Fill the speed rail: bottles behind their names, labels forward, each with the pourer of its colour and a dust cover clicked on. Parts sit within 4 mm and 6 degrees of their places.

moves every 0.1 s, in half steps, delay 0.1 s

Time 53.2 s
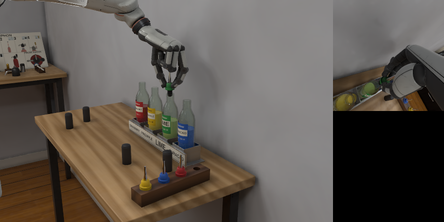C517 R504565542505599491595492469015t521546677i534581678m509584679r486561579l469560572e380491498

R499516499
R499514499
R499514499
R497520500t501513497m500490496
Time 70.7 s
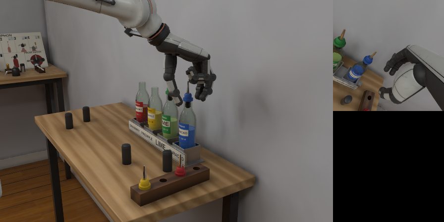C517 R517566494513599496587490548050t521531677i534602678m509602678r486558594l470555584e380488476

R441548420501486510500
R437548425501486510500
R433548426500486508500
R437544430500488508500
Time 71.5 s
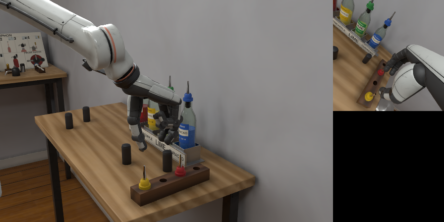C517 R491587461503600501577497564050t521531677i534602678m509602678r486558594l470555584e375487465

R480542483
R490532493499498504500
R496512499
hold
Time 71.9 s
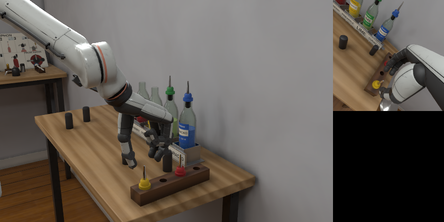C517 R487594457501600501575499566050t521531677i534602678m509602678r486558594l470555584e377488463

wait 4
R499498501
hold
hold
R499518501t500503500i500498500m500498500
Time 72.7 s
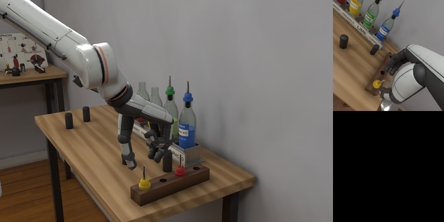C517 R487595457500600500575500566050t521531677i534602678m509602678r486558594l470555584e377488463

R499540501t500505500i500496500m500495500
R500554503i500496500
R499552501t500504500i500496500m500495500
R497544503t500504500i500496500m500496500
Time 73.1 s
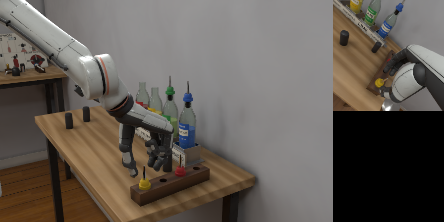C517 R487604458500600500575500566041t521536677i534599678m509598678r486558594l470555584e381490462

R497532500i500496500m500496500
R497518500t500504500i500496500m500496500
R497510500t500504500i500496500m500496500
Rt500504500i500496500m500496500
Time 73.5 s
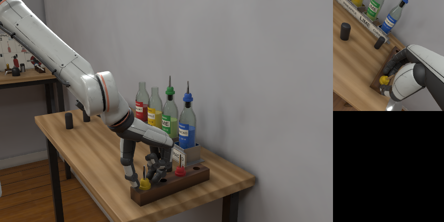C517 R487610458500600500575500566032t521540677i534594678m509593678r486558594l470555584e383491461

R499500501t500504500i500496500m500495500
Rt500504500i500496500m500495500
Rt500504500i500496500m500495500
Rt500504500i500495500m500495500
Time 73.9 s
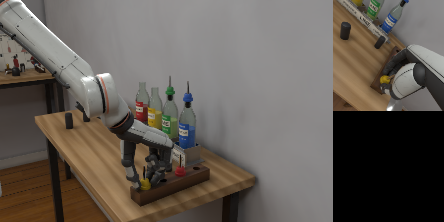C517 R487611458500600500575500566022t522544677i534589678m509587678r486558594l470555584e383491461

Rt500499500i500495500m500501500
Rt500502500i499500500m500499500
Rt500508498i499499499m500497498r500500498l500500499
Rr500500496l500501497
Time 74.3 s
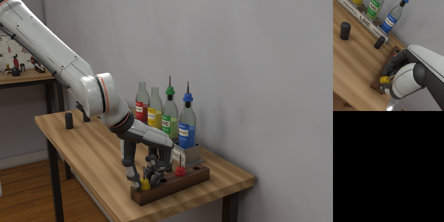C517 R487610458500600500575500566021t521544677i534586678m509586678r486558594l470555584e383491461

Rt500508498i500497499m500496499r500500496l501500496
R497496500r500500496l501501496
R497480500r500500496l501501497
R497462503m500495498r500501496
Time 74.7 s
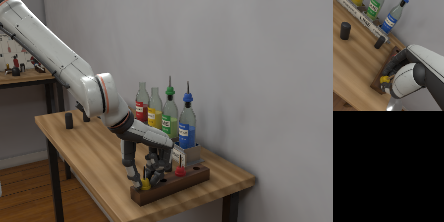C517 R487610458500600500575500566017t522547676i534586678m509586678r486557589l470556580e383491461

R494444517i499497500l500501498
R490438535t501507498i499496499m500495497r500501497l500501498
R483444562499498499500t501508498m500494498r499501497l500501498
R478452586t501509498i499496499l500500498
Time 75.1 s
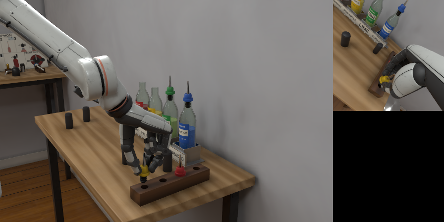C517 R486600461500600500575500566016t521548676i534585678m509585678r486558586l470558577e377488464

R474456596500500497500t501510497i499496499m500493497r499501498
R474456596t501511497i499495499r500501498l500500499
R475454597501500499500t501512496i499494498m499492496l501501499
R480456596501500499500t501513496m499491496r500501498l501501498
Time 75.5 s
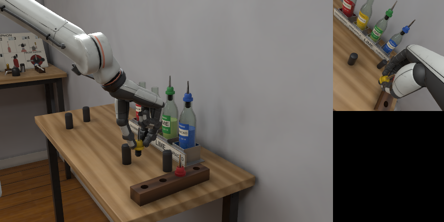C517 R481590481502600499575499566015t522548676i534585678m509585678r485559583l469558575e366483472

R484456595501500496500
R489454598t501514496i499494498r500501498
R494456596501498496500
R501456598r500501498l500500499
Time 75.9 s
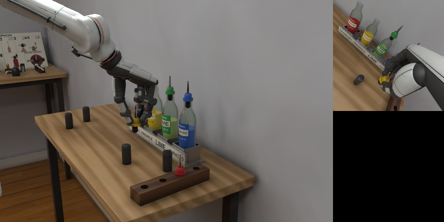C517 R477579505505600499575497566014t522548676i534585678m508584678r486560581l469559573e355481476

R506454598503500497500
R512454595501500496500
R518454595
R523454595503500497500
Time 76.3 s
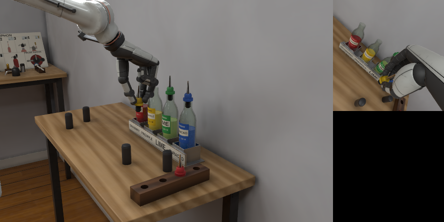C517 R479569527507600499574496567014t522549676i534585678m508584678r486561580l469559573e357482479

R526456595503500497500
R528458591501500496500
R525460582
R524464575501500496500
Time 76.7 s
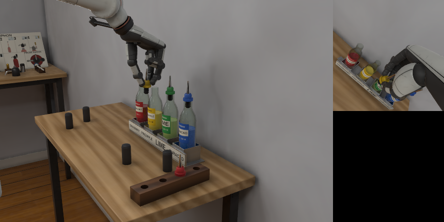C517 R485560547508600499575495566014t522549676i534585678m508584678r486561580l469559572e365483484

R521472564
R517482551503498497500
R510502533
R504518516503500497500
